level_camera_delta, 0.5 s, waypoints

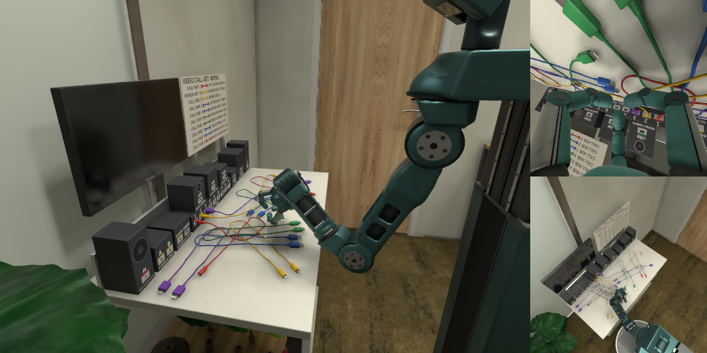R 5 478 932, -47 72 52, -79 -8 -61, 19, tips 0 -18 136, 15 9 136, -16 9 136. Base. Camera 535, 0 35 94, 100 1 0

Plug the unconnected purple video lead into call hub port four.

R464495451479506559501t500500500i501501500m499501501 B500500500
